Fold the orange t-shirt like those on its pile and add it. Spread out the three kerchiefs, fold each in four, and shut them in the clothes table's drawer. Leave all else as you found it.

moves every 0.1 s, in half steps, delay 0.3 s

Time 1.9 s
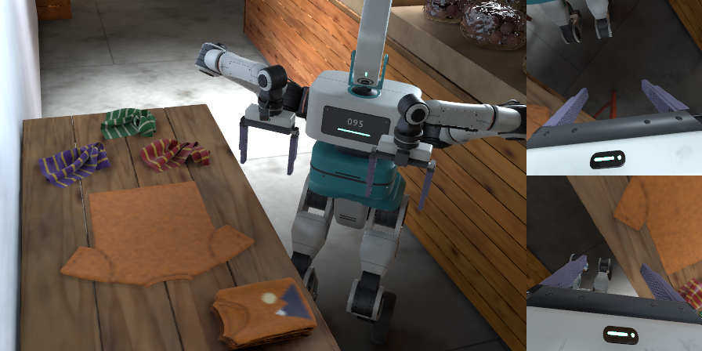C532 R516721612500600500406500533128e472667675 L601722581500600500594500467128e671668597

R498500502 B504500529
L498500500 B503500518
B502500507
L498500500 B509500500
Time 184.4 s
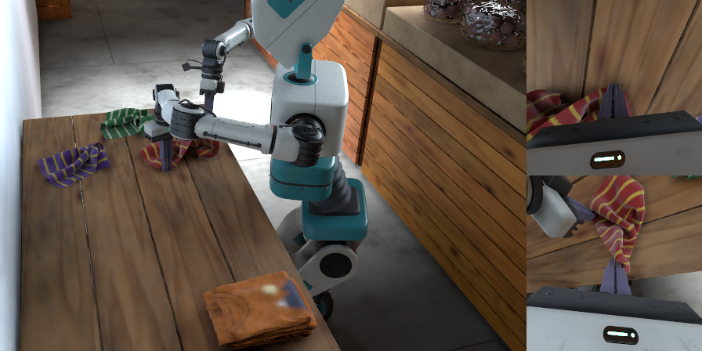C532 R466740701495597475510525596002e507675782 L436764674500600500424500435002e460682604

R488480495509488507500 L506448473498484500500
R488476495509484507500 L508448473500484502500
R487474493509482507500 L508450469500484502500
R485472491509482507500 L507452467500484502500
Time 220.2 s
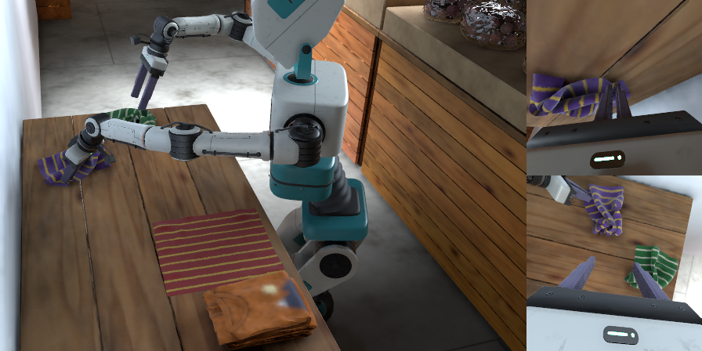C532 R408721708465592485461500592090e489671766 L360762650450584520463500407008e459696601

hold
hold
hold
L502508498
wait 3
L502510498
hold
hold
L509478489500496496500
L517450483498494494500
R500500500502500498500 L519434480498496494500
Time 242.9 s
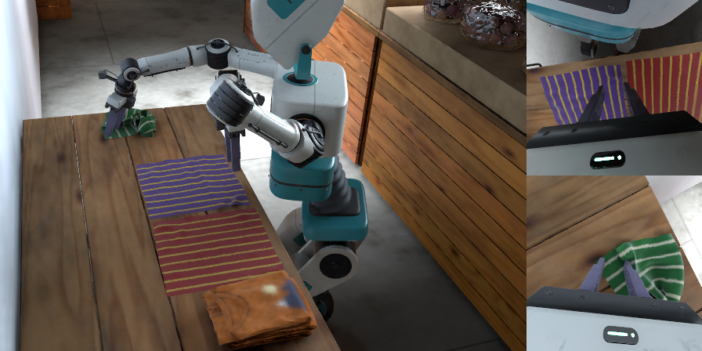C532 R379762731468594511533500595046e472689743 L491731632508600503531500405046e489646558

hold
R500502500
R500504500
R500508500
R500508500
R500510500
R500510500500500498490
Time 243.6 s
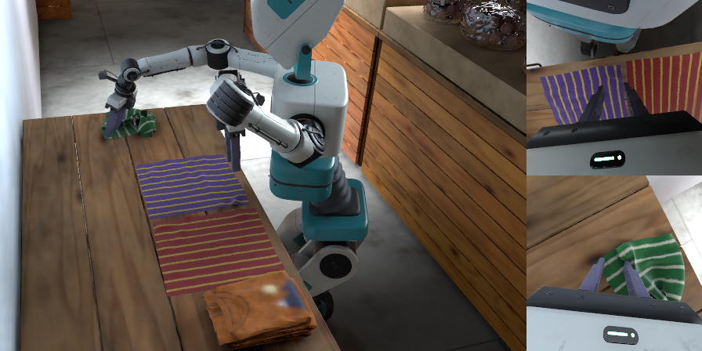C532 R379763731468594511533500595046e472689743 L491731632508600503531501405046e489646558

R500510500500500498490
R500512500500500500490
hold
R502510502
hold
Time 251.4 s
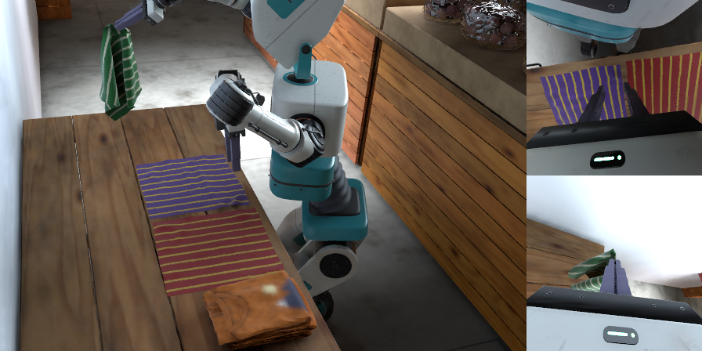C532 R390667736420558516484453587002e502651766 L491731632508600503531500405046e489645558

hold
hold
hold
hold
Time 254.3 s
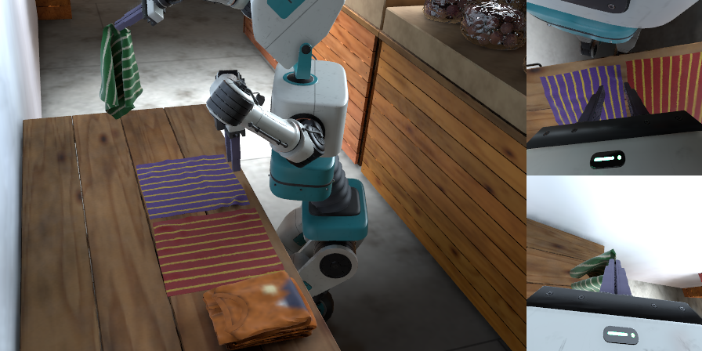C532 R390667736420558516484453587002e502651766 L491731632508600503531500405046e489645558

R502506500502500498500
R518534503505496488500
R537564505510492477500
R549578506512492473500
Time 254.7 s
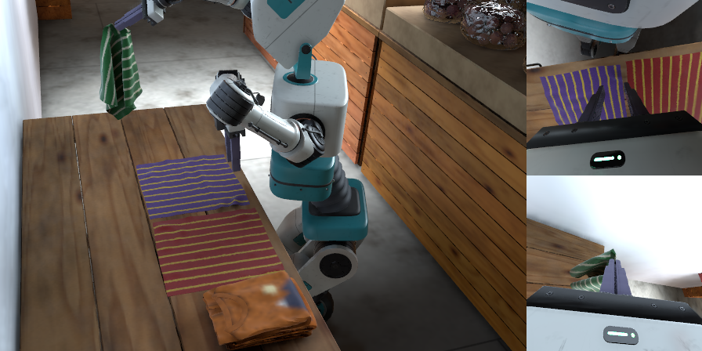C532 R390667736420558517484453587002e502651766 L491731632508600503531500405046e489645558

R550578504512492471500
R552574500510492471500
R552572496508492473500
R556568492506492475500
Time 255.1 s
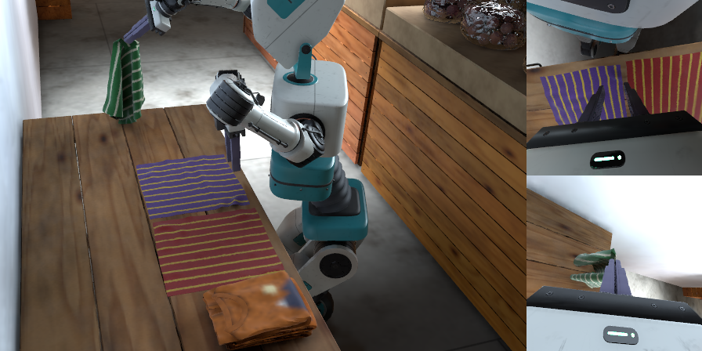C532 R399683737431570518470450581002e503654769 L491731632508600503531500405046e489645558

R557566485504492480500e511506513
R561564479503492482500
R562562477501494482500
R564562475500494480500
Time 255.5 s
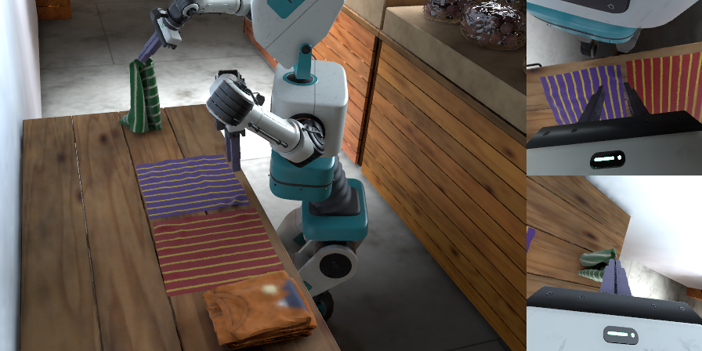C532 R411698735443580518456452576002e505656772 L491731632508600503531500405046e489645558

R564562473502492480500
R564562475503492482500
R564562477501492482500
R564562477498492480500e502508506
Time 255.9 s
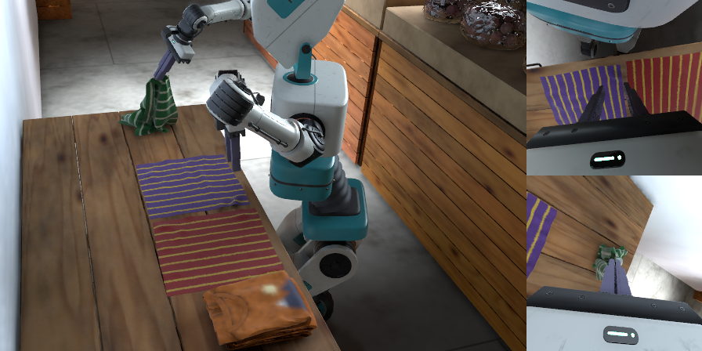C532 R425711730454587516446458573002e506658775 L491731632508600503531500405046e489645558

R566564477498492480500
R568564477496492480500
R568566477496492480500
R566564477496490480500
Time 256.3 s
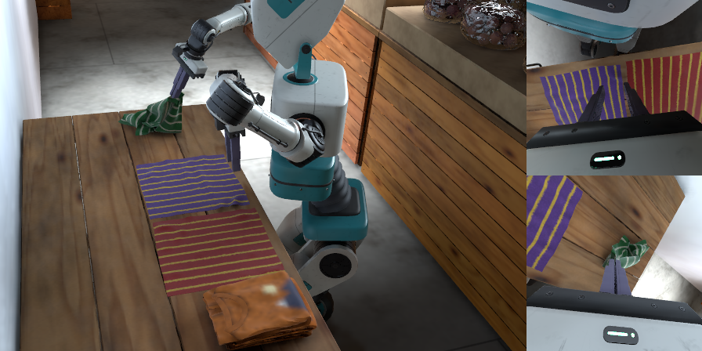C532 R440725725465593514437466569002e506661777 L491731632508600503531500405046e489645558

R563562479497490482500
R555560484495492482500e496516502
R549556486495492482500
R541552487495492486500
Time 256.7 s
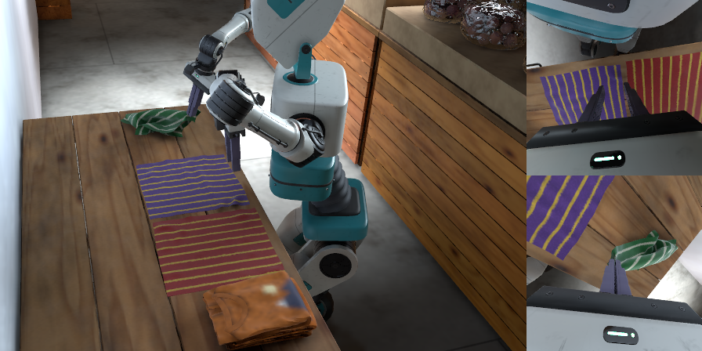C532 R454739720477597510428476565002e506666778 L491731632508600503531500405046e489645558

R535550491497494488500
R530546494497494490500
R524540494495494490500
R514524497
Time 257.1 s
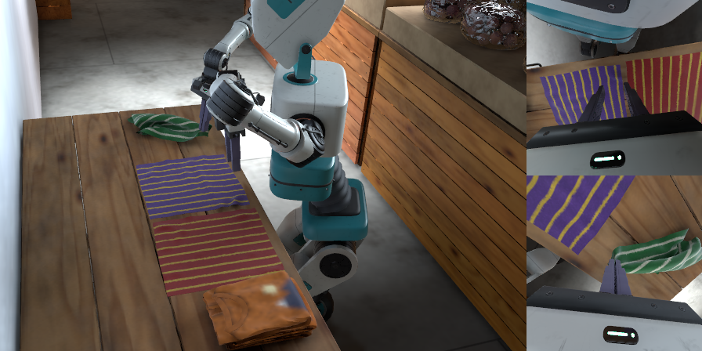C532 R464751717488599506423487562002e505670779 L491731632508600503531500405046e489645558

R504508500498498498500
hold
hold
hold
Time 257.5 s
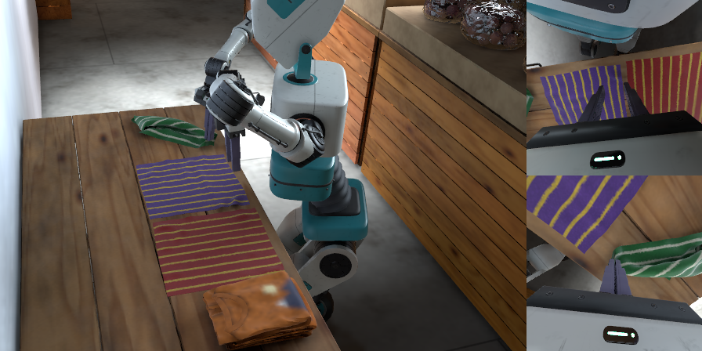C532 R467757717492600504420491560002e504673780 L491731632508600503531500405046e489645558

hold
R506516498500502496500
R510530497497504492500
R506524500
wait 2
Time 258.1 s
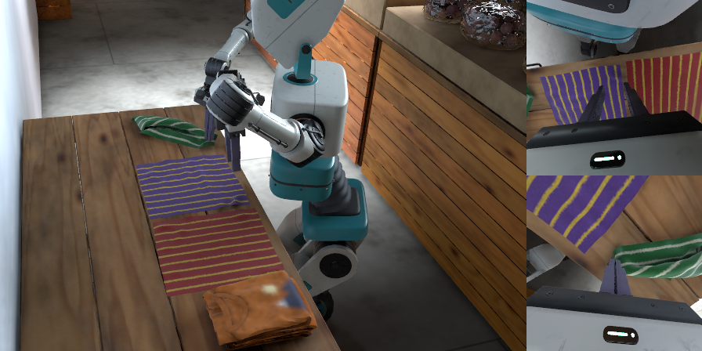C532 R468759716494600503421493561002e503674780 L491731632508600503531500405046e489645558

hold
R502500498500500500511
R504500498500500500525
R504500496
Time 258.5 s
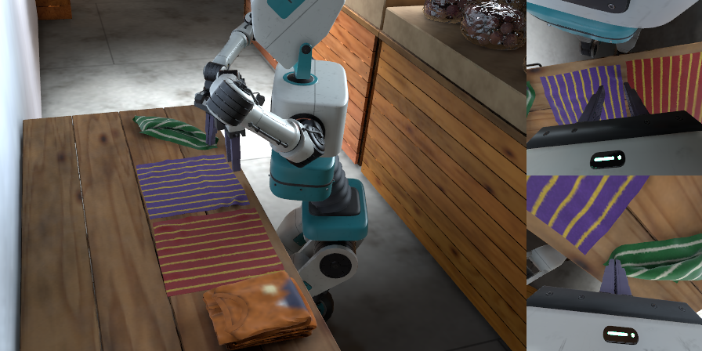C532 R468761716495600502421495561002e503675780 L491731632508600503531500405046e489645558

R504500498500500500538
R506500498
R504500498
R502500498
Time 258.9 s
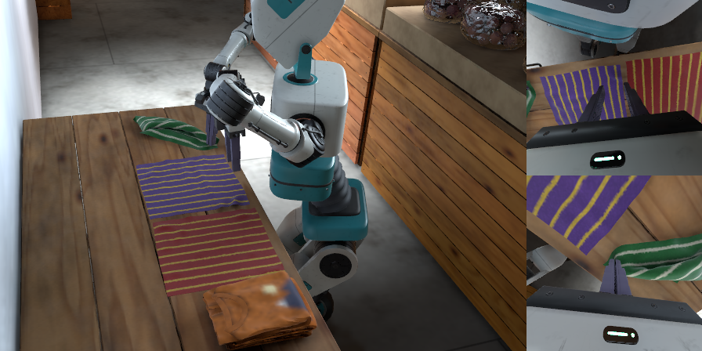C532 R469761716495600503421495561002e503675780 L491731632508600503531500405046e489645558

hold
hold
hold
hold
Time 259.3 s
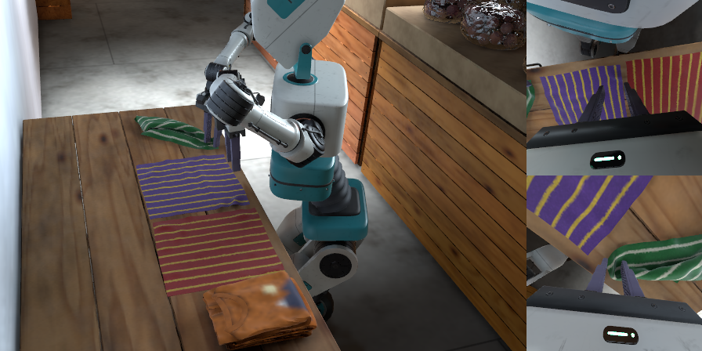C532 R469761715495600503421495561040e503675780 L491731632508600503531500405046e489645558

hold
R500478500500502498500e506486502 L489500517498512506494
R502456500498506496500e512478501 L477500534499524512487
R500450502498508496500 L471500544499530516500
R500456502498508498500 L467500545499530516480
R498460502498506498500 L464500547497530516500
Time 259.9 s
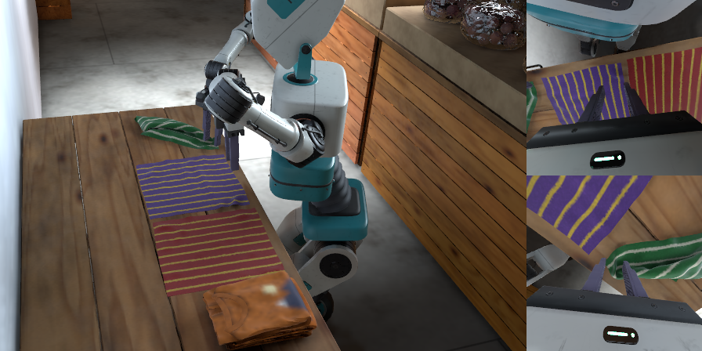C532 R470756715497600502422496563040e504672780 L489731636504600502522501403046e487644562

R498466504500506496500 L462500549499530516492e486488553
R498474504500508496500 L460500553501530516500
R496480504498512498494 L456502556501530518497
R491486511498516498500 L451502562505528518500
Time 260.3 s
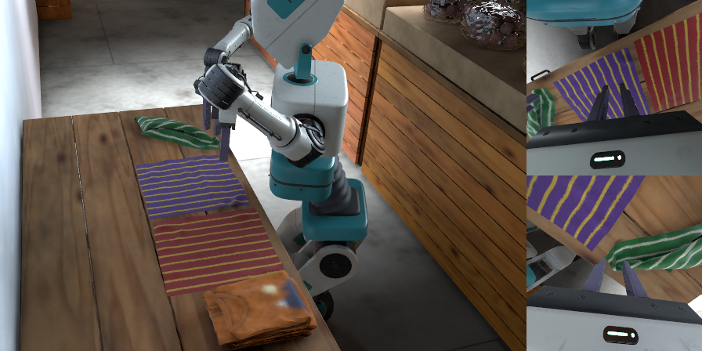C532 R469747716499600501426499567040e507670780 L481731646492600501499501400019e483641574

R486490521500520498489 L445502567507528517497
R478492528500522500500 L437504569509528517500e485510537
R473494534500522500483 L434506575509528517497
R469494541500520500500 L428508578510528519500
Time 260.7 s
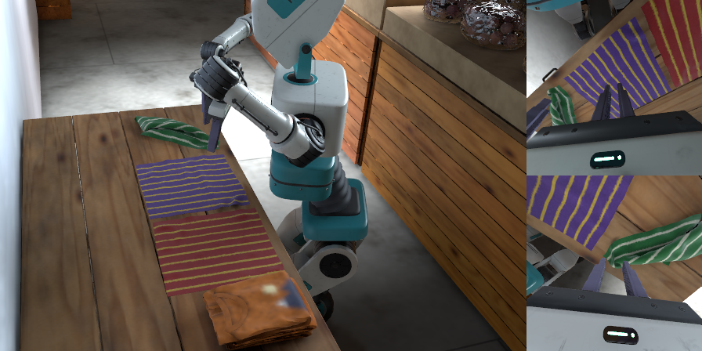C532 R468744718500600500432500574040e508669781 L472732658482598505480501402013e480641582

R465494545502522500495e508502505 L426510578510528519500
R464494547502522500500e508498503 L424510580509528517500
R464494547500522500495e508502505 L426512580509528517491
R463496545500522502500e504504504 L428514578510528519500
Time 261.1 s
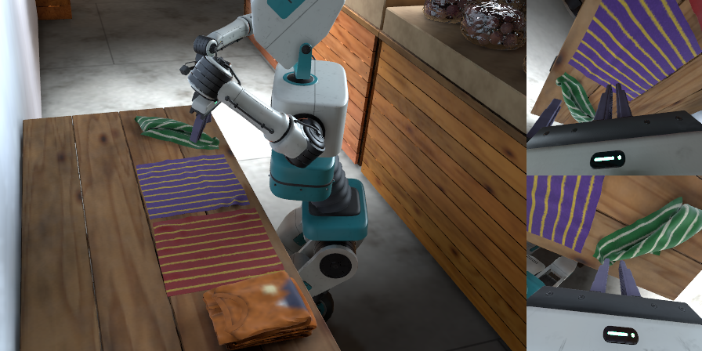C532 R461743727500600500448500585018e511670783 L455734676470594517456503410009e474647593

R465498543502520502497e500504502 L430512578512528519500
R469500539502520500500e498502500 L436512573511526517500
R472502532500520500500e498500498 L441516569509524515500
R474506528500518500500 L445518567509520511500
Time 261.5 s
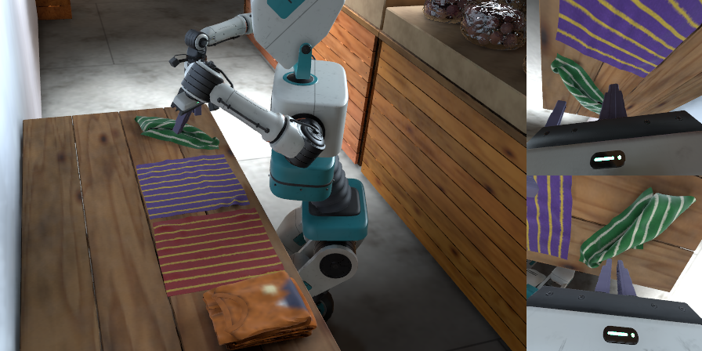C532 R454742736500600500461500592010e512671784 L441736691464589529440501420000e471652600

R472508524500516502497 L449520564511514509500
R472514522502516502500 L451522562511512509500
R474520522502516500495 L451526562511514509500
R472524520500514500500 L453530560511514507500
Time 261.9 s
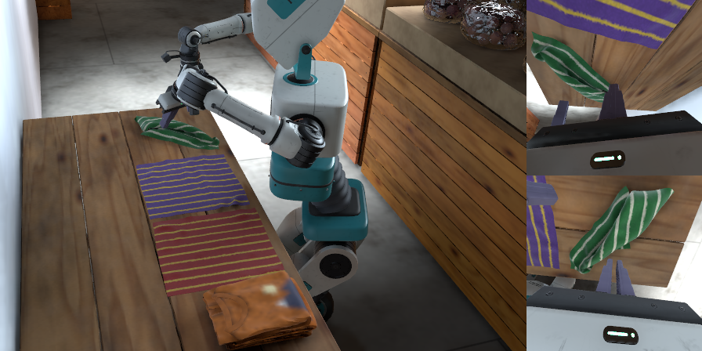C532 R447743743500600500475500597004e510672783 L427740708462583542427500432000e466664609

R471526516500516502500 L454532558511512507500
R473528514500516502500 L458532557511512507500
R475528512500514500500 L462530553511512507500
R485518507500508500500 L476520532508508505500
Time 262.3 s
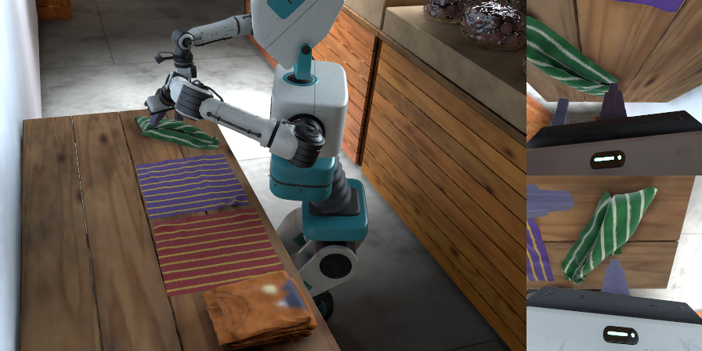C532 R441747747500600500486500599000e508673782 L418746720462578550421500439000e464673615

R496506502
R500498500
hold
L498502500
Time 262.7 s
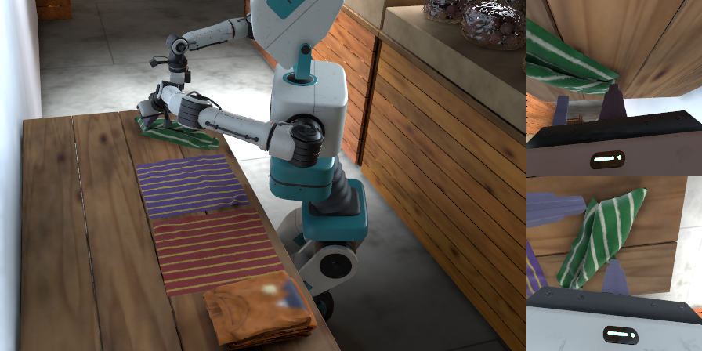C532 R437752749500600500494500600000e505675781 L411751729463573557416500445000e464685622

hold
R500498500
hold
hold
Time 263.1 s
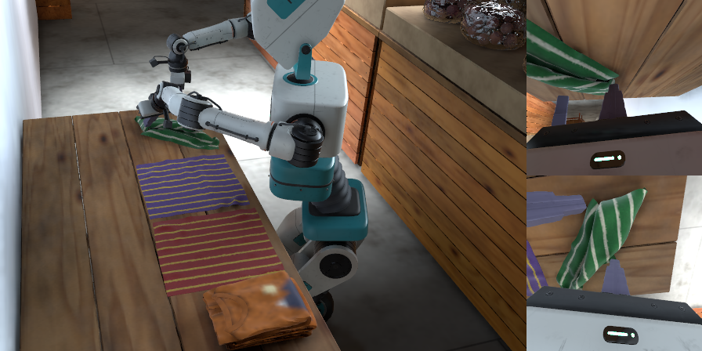C532 R437751749500600500494500600000e505675781 L411751729463573557416500445000e464685622

hold
R504510504500514500500 L500506502
R510520505500528500500 L502512506
R510526505500534500500 L503516508
R508524505500534500500e504502504 L500516506
R506522504500532500500e502500502 L498518504498500500500
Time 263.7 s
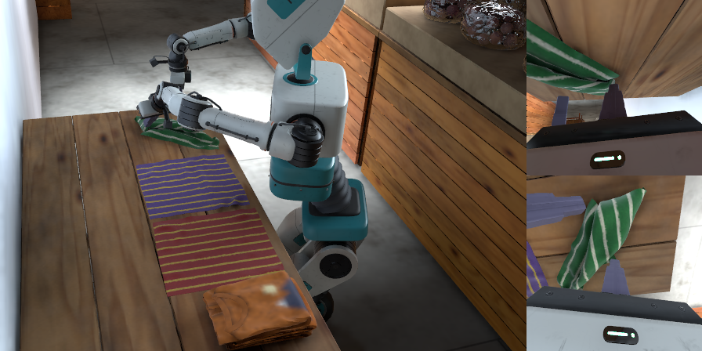C532 R438753750500600500501500600000e505675781 L411752729463573557416500445000e464686623

R504520500500530500500e502502502 L500518504
R504522498500524500500 L500520504
R500520496500516500500 L498520502
R498520494500510500500 L500520502
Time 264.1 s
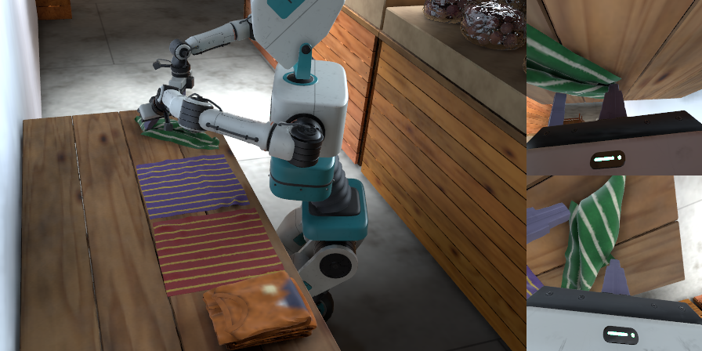C532 R439757751500600500523500597000e506676782 L411755730463573557416500445000e464687624

R496518494500506500500 L500520502
R496510496 L500512502
L500504500
hold
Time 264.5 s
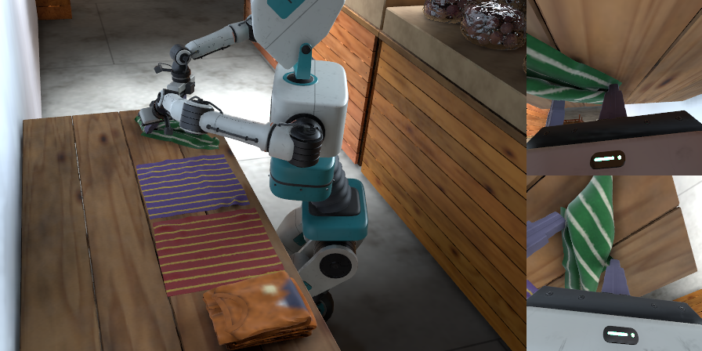C532 R439762750500600500537500593000e505677781 L411760731463574557416500445000e465691626

hold
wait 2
R502502500 L498502500
R502506500498500502500 L498502500502500500500
L498504502
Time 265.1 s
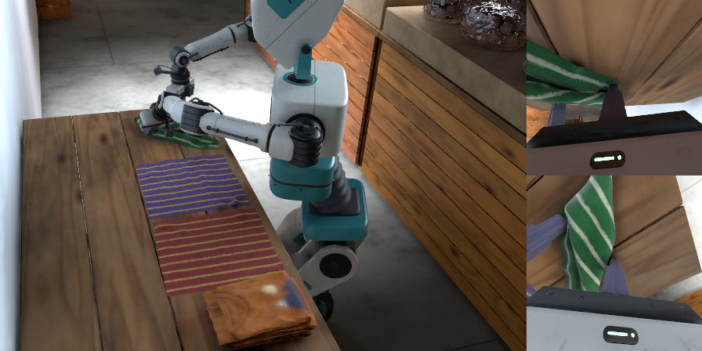C532 R439763749500600500537500593000e504677781 L411761731463573557416500445000e465691626

R500506500500500500500
L500502502
R500508500 L500502502
R500508502 L498502500
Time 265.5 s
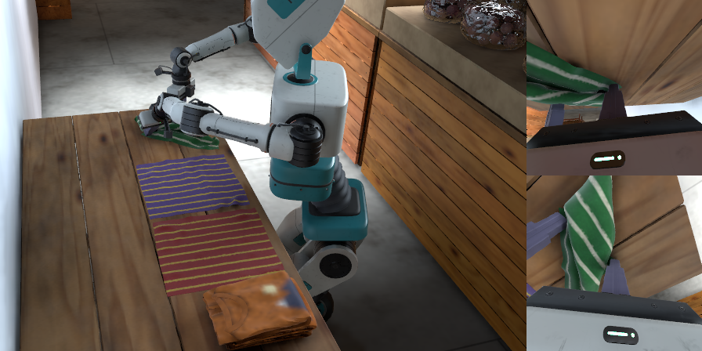C532 R439764749499600500537501593000e505678782 L411762731463573557416500445000e465692626

R502506506 L498504496500498500500
R505506512500502500500 L497504490498494500500
R507506517 L497506484498492498500
R510506523500504498500 L494506480498492498500
R510506527500504498500 L492510475498490498500
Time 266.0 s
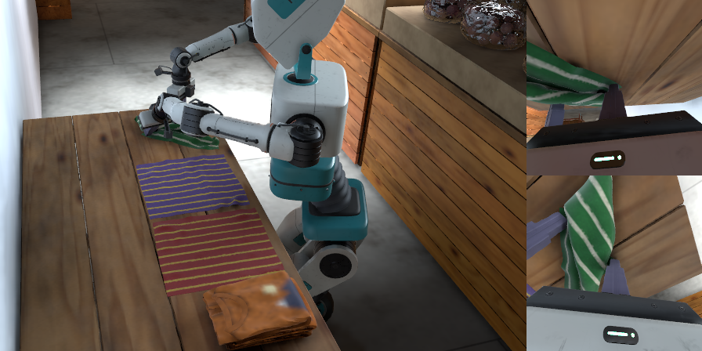C532 R439764750499600500537501593000e506678782 L411762731462573557417500444000e465691626

R512506531500504500500 L492512471496486498500
R513506533502504500500 L493514466496486496500
R515506537502506498500 L491516463496484496500
R515506539500506498500 L491518459494482496500
